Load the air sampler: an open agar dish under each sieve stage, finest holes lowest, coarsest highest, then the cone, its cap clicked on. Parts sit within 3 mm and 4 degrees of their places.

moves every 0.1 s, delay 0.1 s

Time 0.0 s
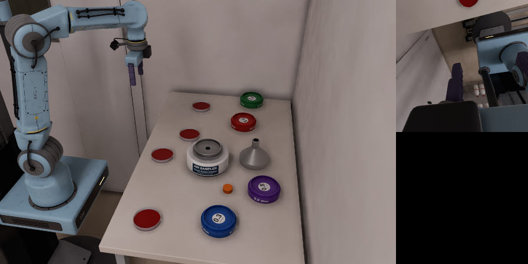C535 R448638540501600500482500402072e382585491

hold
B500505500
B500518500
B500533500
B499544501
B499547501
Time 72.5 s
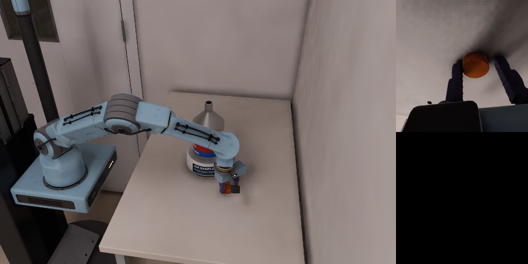C535 R520718475501600500587500550033e447633467

R501500501500500500467
hold
hold
R500495500
R500488501
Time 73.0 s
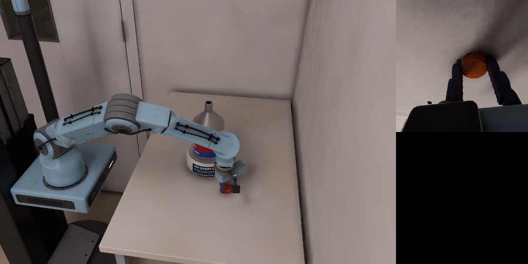C535 R521718476501600500587500550033e447633467

R499478503
R498470505
R496461508
R495454511
R494451514
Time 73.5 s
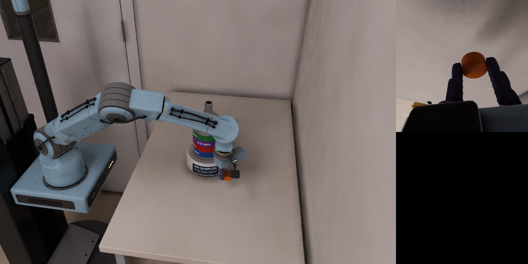C535 R519699479501600500587499550033e442623471

R493452515
R492452516
R492453516
R492454518
R491454519e489486513
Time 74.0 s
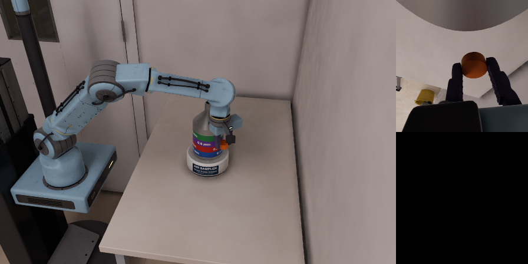C535 R515673488501600500587499550033e434611480

R490454521
R490455522
R488458526
R487463527
R486474529
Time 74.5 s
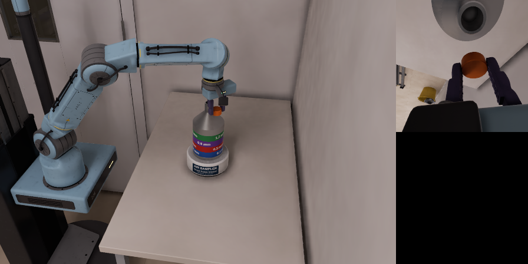C535 R509649502501600500587499550033e428604489

R487486529
R490499521
R494506512
R497506505
hold
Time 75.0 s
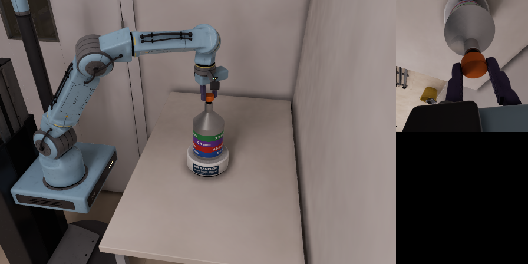C535 R504648512501600500587499550033e425601492

R500500500
hold
R500501500
R501504500
R501508501
R501509501499500500500
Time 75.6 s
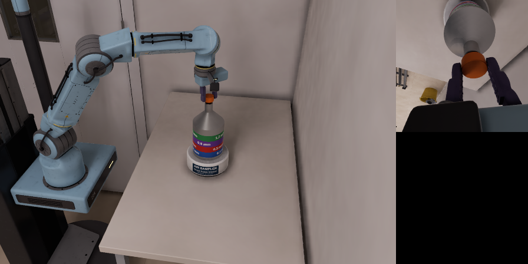C535 R504649512501600500587499550033e425601492

R500507500
R500507500
R500509500
R500511500
R500508500
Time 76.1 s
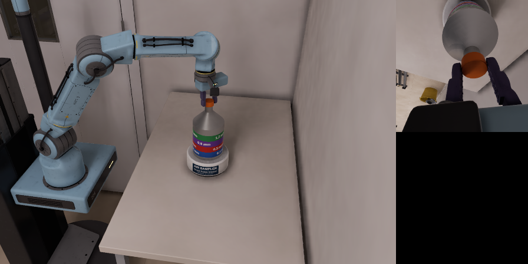C535 R504654512501600499587500550033e425601492

R500507500
R500508500
hold
hold
R500504500
R500500500
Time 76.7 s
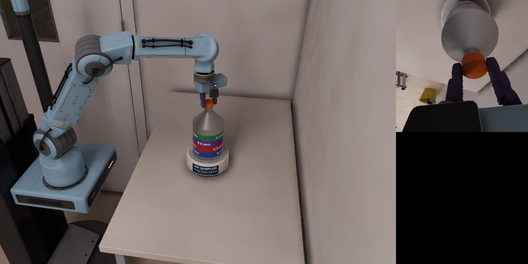C535 R504654512502600499587499550033e425601492

R500498500
R500496500
R500496500
hold
hold
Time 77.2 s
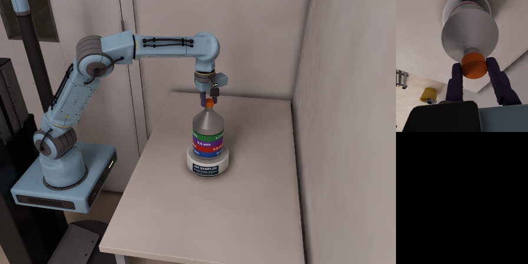C535 R504653512501600499587500550033e425601492

R500501500
R500503500500500500515
hold
R500501500
hold
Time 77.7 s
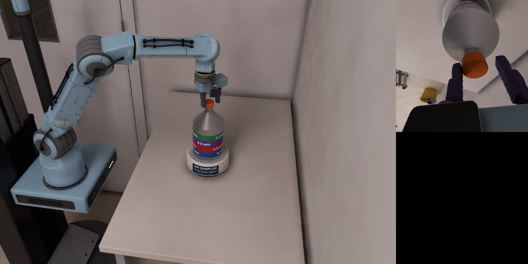C535 R504654512501600499587500550048e425601492

R500500500
R499496499
R498492499
R499484499
R498477500
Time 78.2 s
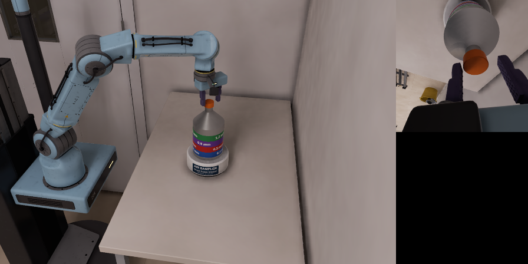C535 R504650511501600499587500550048e425601492

R491471500
R483467500
R474471499
R470480499
R474487500
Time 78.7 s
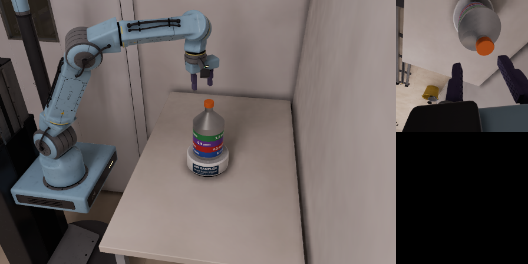C535 R495636511501600499587500550048e417596495

R482493500
R491498500
hold
hold
hold
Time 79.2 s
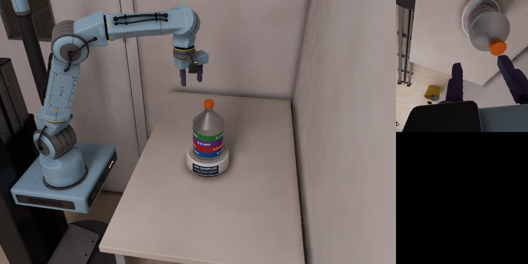C535 R488634511501600499587500550048e409592497

hold
hold
hold
hold
hold
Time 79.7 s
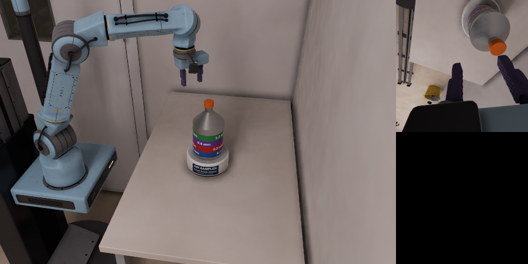C535 R488633511501600499587500550048e409592497

hold
hold
hold
hold
hold
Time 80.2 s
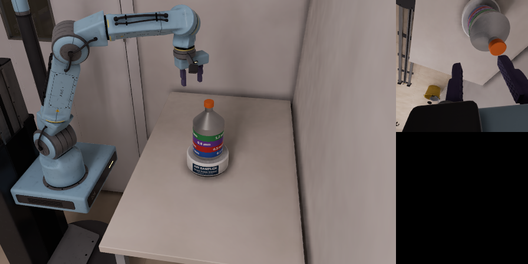C535 R488633511501600499587500550048e409592497

done
